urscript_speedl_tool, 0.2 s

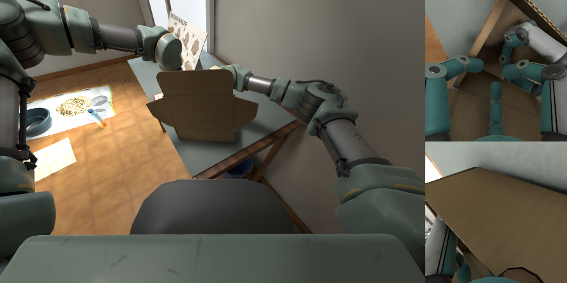R -79 457 448, -61 79 -11, 68 44 -59, 0, tips 0 -8 132, 6 4 133, -7 4 133. L -95 393 417, 15 99 -5, 54 -4 84, 27, tips 0 18 132, 26 -13 139, -15 -9 132. Base. Head 0 54. Camera 493, 0 81 59, 100 0 0

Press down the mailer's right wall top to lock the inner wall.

speedl(in_tool([0.018, 0.051, -0.106, -0.23, 0.22, 0.02]), a=5) # right
rq_move(255) # right
set_thumb([0.000, 0.000, 0.000]) # right
set_index([0.000, 0.000, 0.000]) # right
set_middle([0.000, 0.000, 0.000]) # right
speedl(in_tool([0.009, 0.022, -0.049, 0.00, 0.00, 0.00]), a=5) # left
rq_move(187) # left
set_thumb([0.000, 0.000, 0.000]) # left
set_index([-0.007, 0.003, -0.004]) # left
set_middle([0.000, 0.000, 0.000]) # left
set_base([0.000, 0.000, 0.00])
set_head([0.00, 0.00])
